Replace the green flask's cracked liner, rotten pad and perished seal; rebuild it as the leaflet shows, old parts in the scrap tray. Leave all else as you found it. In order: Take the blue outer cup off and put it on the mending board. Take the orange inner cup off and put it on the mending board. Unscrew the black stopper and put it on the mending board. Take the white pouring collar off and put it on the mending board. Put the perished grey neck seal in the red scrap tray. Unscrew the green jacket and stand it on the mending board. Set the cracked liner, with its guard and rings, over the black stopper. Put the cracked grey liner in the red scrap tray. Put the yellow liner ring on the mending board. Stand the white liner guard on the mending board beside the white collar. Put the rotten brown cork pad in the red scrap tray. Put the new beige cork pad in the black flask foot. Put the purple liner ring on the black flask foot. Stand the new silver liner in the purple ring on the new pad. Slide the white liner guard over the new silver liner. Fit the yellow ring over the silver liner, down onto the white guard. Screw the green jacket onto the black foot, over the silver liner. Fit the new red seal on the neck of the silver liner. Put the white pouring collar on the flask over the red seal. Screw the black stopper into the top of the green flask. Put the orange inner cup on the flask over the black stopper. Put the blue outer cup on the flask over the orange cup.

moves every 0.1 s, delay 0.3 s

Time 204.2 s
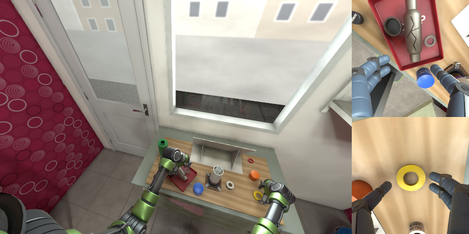C542 R637733317500600499464499407069t500456645i512542647m488543647e566661245 L507705346500600500592500539075t500547646i512455647m488455647e453660262

R498508500
R498513500
R498515499
R499512499
hold
hold
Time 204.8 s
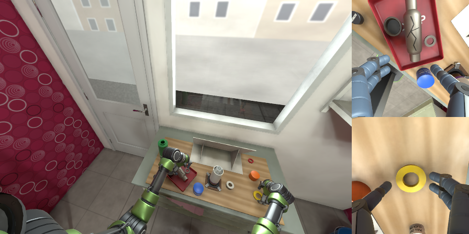C542 R636736317500600499464499407069t500456645i512542647m488543647e567660245 L507705346500600500592500539075t500547646i512455647m488455647e453660262

hold
hold
Rt500505500i500495500m500495500
hold
Rt500505500m500495500
Rt500505500i500495500m500495500
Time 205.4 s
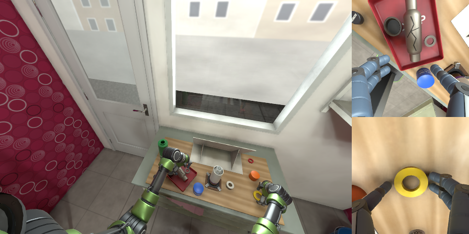C542 R637739317500600499464499407069t500456645i512542647m488543647e568660245 L507705346500600500592500539075t500547646i512455647m488455647e453660262

Rt500505500i500495500m500495500
Rt500505500i500495500m500495500
Rt500499500i500495500m500501500
Rt500502500i500498500m500498500
Rt500506499i500496499m500495499
R499500500t500509499i500495499m500493499
hold
Rt500509499i500494499
R499501499m500493499
hold
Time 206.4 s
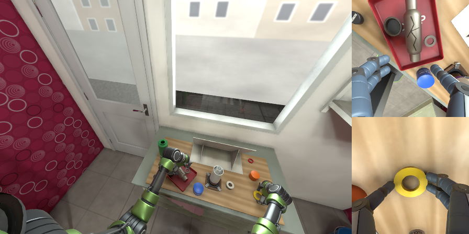C542 R637739317500600499464499407057t500463645i512536647m488536647e567660246 L507705346500600500592500539075t500547646i512455647m488455647e453660262

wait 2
R499497499
R499493499
R499485499
R499480499
R499480499
R499484499
R499490499
